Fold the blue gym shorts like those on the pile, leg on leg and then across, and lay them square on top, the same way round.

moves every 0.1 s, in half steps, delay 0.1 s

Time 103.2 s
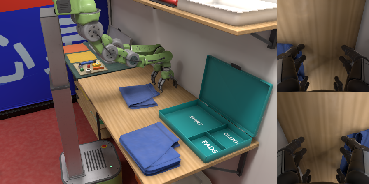C529 R551718664510599504407510466099t519442647i518557647m482558647r482443647e481641618 L539718695510599503593490535100t518558647i518442647m482442647r482557647e456643684

R496474499500500502500 L496474499500500500500
R493474496 L494474499500500502500
R491472496498500501500 L492472498
R489472495 L491470496500500502500
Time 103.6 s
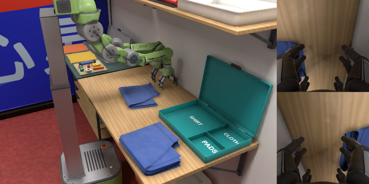C529 R550712663509600504407509466099t519442647i518557647m482558647r482443647e481640618 L539712695509600503593490535100t518558647i518442647m482442647r482557647e456643684

R487468495500500502500 L485468494
R481466493 L481466493499500504500
R477462493500500502500 L478464491
R473462492 L474462490
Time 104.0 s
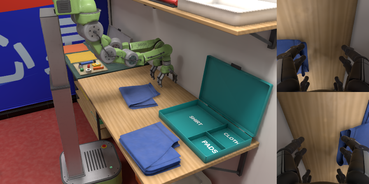C529 R548707663508600503406509466099t519442647i518557647m482558647r482443647e479641617 L536707694508600503593492535100t518558647i518442647m482442647r482557647e454643683

R480472491e493502496 L479474493e490492498
L490488498
R498498500500500502500 L496498499500500502500
hold
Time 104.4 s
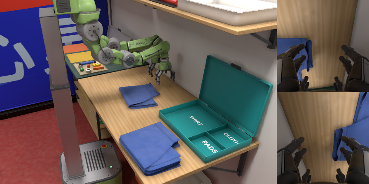C529 R544701661508600503407508465099t519442647i518557647m482558647r482443647e476642615 L533701693508600503593492535100t518558647i518442647m482442647r482557647e451642683

hold
R488498491t500501500 L489496495t500499500
R477496484t500504500i500494500m500494500r500505500 L478494491t500496500i500506500m500506500r500495500
R472494479t500514501i500480501m500480501r500520501 L470494489t500485501i500521501m500521501r500480501
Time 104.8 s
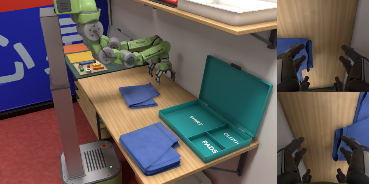C529 R543702661507600503406507466099t519443647i518557647m482558647r482443647e475643614 L532701692507600502593493535099t518557647i518442647m482442647r482557647e449643682

R471494477t500501500i500499500m500499500r500501500 L466494488t500498500i500502500m500502500r500498500
R467496476t500507500i500490500m500490500r500509500 L464496487500502500500t500494500i500509500m500509500r500491500
R465496475t500496499i500507499m500506499r500493499 L462496485t500504499i500493499m500493499r500507499
R463496473m500504499 L459496484
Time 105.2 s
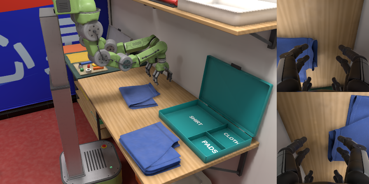C529 R537701656507600503406508465080t519451647i518547647m482547647r482453648e468646609 L525700690507600502594492534080t518550647i518453647m482453647r482547648e443646681

R459496472498502500500t500498499i500505499m500504499r500496499 L455496483t500502499i500496499m500496499r500504499
R454496469 L449496480
R452496468t500503500i500498500m500498500r500502500 L447496479500502500500t500497500i500502500m500502500r500498500
R451498466t500505500i500496500m500496500r500504500 L447498479t500495500i500504500m500504500r500497500
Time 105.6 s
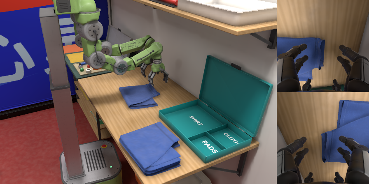C529 R529700650508600502406508466086t519449646i518551646m482551646r482449647e460650604 L515700686507600502594492534086t518551646i518449647m482449646r482551647e433650679

R451498466500502502500t500504500i500497500m500497500r500503500 L447498479t500496500i500503500
R449498465t500504500i500494500m500494500r500505500 L445498479500502502500t500496500i500506500m500506500r500495500
R447500465t500513500i500480499m500480499r500519499 L443500480t500487500i500520499m500520499r500480499
R445500464t500501500i500497500m500498500r500503500 L441500480t500498500i500502500m500502500r500497500
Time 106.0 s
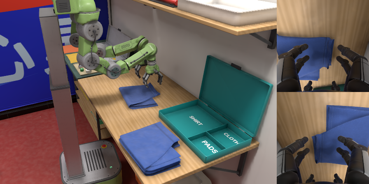C529 R518699642507600503406508467076t519454646i518546646m482546646r482453647e450653597 L504699681507600502594492533075t518546646i518454647m482455646r482547647e422652677

R446500467500502500500t500505500i500490499m500490499r500510499 L441500478t500495500i500510499m500511499r500490499
R446500467t500497500i500506500m500506500r500495500 L441500478t500503500i500494500m500494500r500505500
R446502467t500501500i500502500m500502500r500498500 L443502480t500499500i500498500m500497500r500502500
R448504467 L445504481t500501500
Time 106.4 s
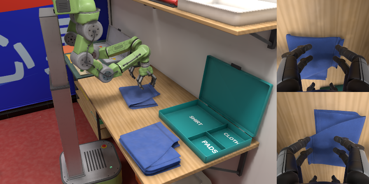C529 R507700635508600503406508468064t519459646i518539646m482539646r482461646e439655589 L492699677507600502594492533064t518541647i518462646m482462646r482539646e411654677

R448506469i500499500m500499500r500501500 L447506481i500501500m500501500r500499500
R450508470t500505500i500492500m500492500r500508500 L447508481500502500500t500495500i500508500m500508500r500492500
R452510470t500502500i500498500m500498500r500502500 L449512482t500498500i500502500m500502500r500498500
R453512472t500507499i500491499m500491499r500509499 L451512482t500493499i500509499m500509499r500491499
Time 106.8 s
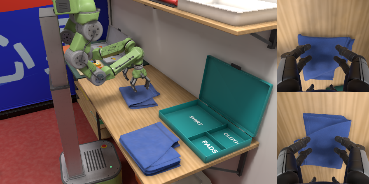C529 R498701629507600503406508468063t519460646i518539646m482539646r482461647e432656584 L482701673508600502594492532063t518540647i518462646m482461646r482539647e402655677

R455514475t500501500i500500501m500500501r500501500 L455514483t500498500i500499500m500499500r500501500
R458514478i500501500m500501500r500499500 L458514486t500499500m500499500r500501500
R462514479t500500501i500502501m500502501r500498501 L462512487t500500501i500498501m500498501r500502501
R465512482i500501500m500501500r500499500 L463512489
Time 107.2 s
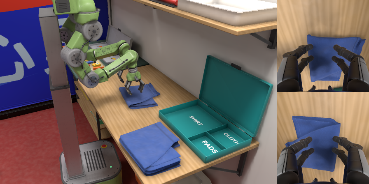C529 R488704623507600503406508468056t519463646i518536647m482535647r482465646e421656576 L472704669508600502594492532056t518536646i518464646m482464646r482536646e391656678

R469510484t500502500i500499500m500499500r500501500 L468510488r500499500
R473510485 L472510489t500499500i500501500m500501500
R476508488 L475508492
R485504492
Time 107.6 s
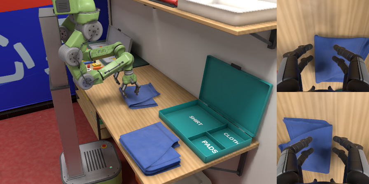C529 R482706619507600503406508468054t519465647i518535647m482535647r482465647e416656572 L465706667507600502594492532055t518535647i518465647m482464647r482535647e386656679

L494502499
hold
hold
hold
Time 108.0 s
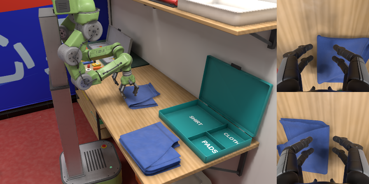C529 R480706619507600503406508468054t519465647i518535647m482535647r482465647e415655571 L464706667507600502594492532054t518535647i518465647m482464647r482535647e385656679

hold
R500500500 L500500500
hold
L500502500
R500500500
L500500500
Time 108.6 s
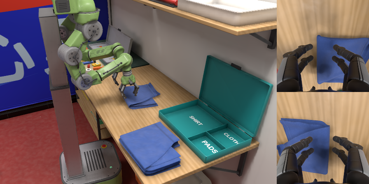C529 R481707619507600502406508468054t519465647i518535647m482535647r482465647e415656572 L464707667507600502594492532054t518535647i518465647m482464647r482535647e385656679

hold
R500504502 L500502500
R498512501 L498510500
R496518499 L498518500
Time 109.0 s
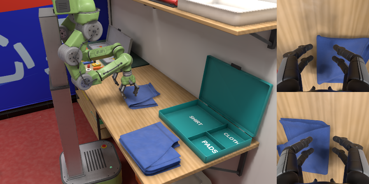C529 R481707619507600502406508468054t519465647i518535647m482535647r482465647e415656572 L465707667507600502594492532054t518535647i518465647m482464647r482535647e385656679

R496522499 L499522498
R496526499 L499526498
R496528499 L499528498
R498528500500502500500 L498528500
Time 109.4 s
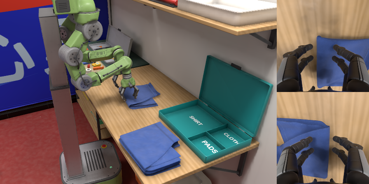C529 R480712619507600502406507468054t519465647i518535647m482535647r482465647e415657571 L464712666507600502595492532054t518535647i518465647m482464647r482535647e385657680

R498528500 L500528500500502500500
R498526500 L499528498
R498526500 L500524498
R500522500 L500522500
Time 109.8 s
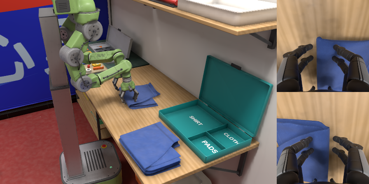C529 R480719619507600502405507469054t519465647i518535647m482535647r482465647e414658571 L464719666507600502595493531054t518535647i518465647m482464647r482535647e385659680

R498520500 L500520500
R498516501 L500518500
R500514500 L500514500
R500512500 L500512500
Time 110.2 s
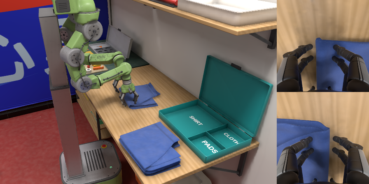C529 R480723619507600502405507469054t519465647i518535647m482535647r482465647e414659571 L465723666507600502595493531054t518535647i518465647m482464647r482535647e385660680

R500508500 L498508501
R500506500 L500506502
Rt500499500
Rr500499501
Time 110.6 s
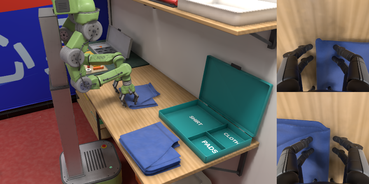C529 R480724619508600503405508469054t518466646i518535647m482535647r482466646e414659571 L465724666508600502595492531054t518535647i518465647m482464647r482535646e384660680

hold
R500504500
Lt500501500
Rt500502501i500497500m500497500r500501501 Lt500498500i500503500m500503500r500498501
R502504500t500512498i500483496m500483496r500517497 L502504500t500488498i500517497m500517497r500484498
R504504501t500524493i500466489m500466489r500534489 L504504501t500477493i500533489m500532489r500468490
R504506501t500535485i500453477m500453477r500549476 L503504503t500465486i500546478m500546478r500453478
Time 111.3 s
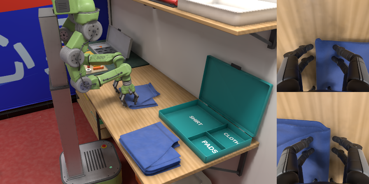C529 R480723619508600503405508469038t518472646i518526645m482526645r482472646e415659571 L465724666508600502595492531039t518528646i518474646m482474645r482529646e385660680

R502504500500500500500t500526489i500466484m500466484r500537482 L501504502502500500500t500472489i500535483m500535483r500462482
R502502500t500513497i500485496m500482494r500521492 L503502503t500485496i500516495m500517495r500481493
R502504499t500510498i500490498m500487497r500517495 L503502503500500498500t500489497i500511498m500513497r500484495
R504504499500500500500t500504500i500497501m500494500r500509498 L505502503t500495499i500504500m500506500r500492498
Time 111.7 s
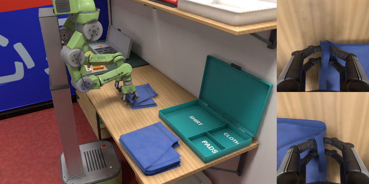C529 R481723620508600503405509469004t518487642i518507640m482509640r482488642e415660571 L466724667508600503595491531005t518513643i518492640m482491640r482511642e385660679

R506506499500500498500t500496502i500507504m500505504r500498502 L505504503t500503502i500494504m500495504r500503503
R506508499t500491503i500514506m500512505r500490504 L505504503502500499500t500509503i500486505m500488505r500510504
R506508499499500498500t500494503i500512505m500511505r500492504 L505504503t500507503i500489505m500489505r500509504
R506504499t500495503i500509504m500508504r500492503 L507504504500500498500t500506503i500492503m500492503r500509504
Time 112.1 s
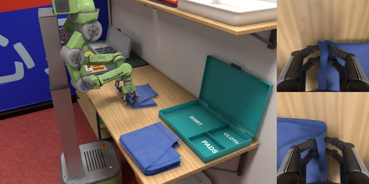C529 R482723620509600504406510469014t518484645i518514644m482515644r482485644e415660571 L466724667509600503595490531014t518516645i518486644m482485644r482513644e385660679

R506504499500500498500t500500501i500500501m500499501r500497502 L507504504500500498500t500500501i500501501m500500501r500504502
R506504501500502498500t500506498i500488496m500488496r500509498 L505504503t500493498i500512496m500513496r500491498
R506504501500502498500t500520491i500468485m500468485r500528487 L505504503502500499500t500479491i500532485m500533485r500473487
R506506501500500498500t500530483i500457472m500457472r500541474 L505504503t500469483i500543472m500544471r500460474
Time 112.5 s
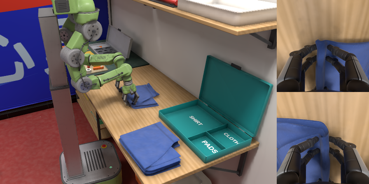C529 R483723620511599504406512469019t518483646i518518646m482519647r482485645e415660571 L468724667511599503594488531019t518517646i518482646m482482647r482515645e385660679

R506504499500500498500t500529483i500462474m500460473r500540472 L503504503500500498500t500471482i500538473m500540471r500461472
R504506499499500498500i500464475m500464475 L503504503501500496500t500473483i500537474m500539472
R504506499499500496500m500464476 L503504503t500474484i500537475m500538473r500462474
R506506501 L505502503501500496500
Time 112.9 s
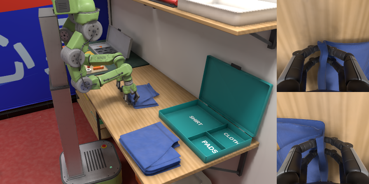C529 R484723621514599504406514469004t518489644i518509642m482509642r482490644e415660571 L469724668514599504594486530003t518510643i518491642m482490643r482509643e385661680

R506506501500500498500
L505504503
hold
hold
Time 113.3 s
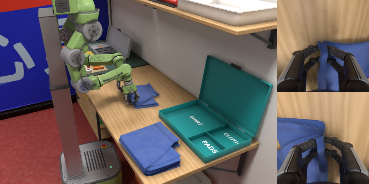C529 R485723621515599505406516469004t518489644i518509642m482509642r482490644e415660571 L469724668515599504594484530003t518510643i518491643m482490643r482509643e385661680

hold
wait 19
R502496499500500500500 L500494502502498500500
R502488499500500498500 L501486502502498499500
R502482499501500496500 L502480500501500496500m500539473
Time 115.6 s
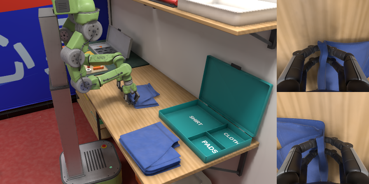C529 R485722621516599505406517470003t518489644i518509642m482509642r482490644e414660570 L470722668516599505594483531003t518510643i518491643m482490643r482509643e384660680

R502476500 L502474500501500496500
R502470500501500496500 L502470500501500496500
R502468500501500494500m500464476 L502468500501500496500r500462473
R502466500 L503466503503500495500
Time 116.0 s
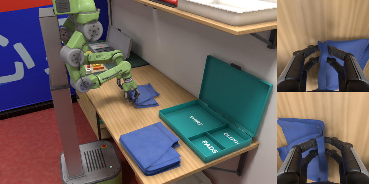C529 R486717621519598506407520470003t518489644i518509642m482509642r482490644e414659570 L470717668518598506593481531003t518510643i518491643m482490643r482509643e384660680

R504464501501500496500 L503466503503500495500
R506462501501500494500 L505462503501500494500
R504462501501500494500r500540472 L505462503501500494500
R506460501501500494500 L506458501
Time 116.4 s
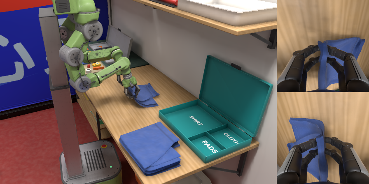C529 R487709621523597507408524470003t518489644i518509642m482509642r482489644e413657569 L471709669523597507592476530003t518510643i518491643m482490643r482509643e383658680

R508456502 L508458502501500496500
R512454503501498496500i500463475 L509456504501500496500
R512456503501500496500 L511456505503500497500
R514456503501500496500r500540471 L515454506503500497500
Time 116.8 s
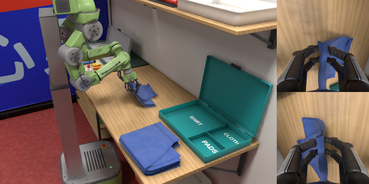C529 R489701622525596508408527470003t518489644i518509642m482509642r482490644e414657570 L473701669525596508592473530003t518510643i518491643m482491643r482509643e384657680

R516454504501500496500m500464475 L515454506501500496500
R517452506501500496500i500463474 L517452506501500496500
R517452506501500496500 L517452506501500494500
R519452505501500494500 L517452506
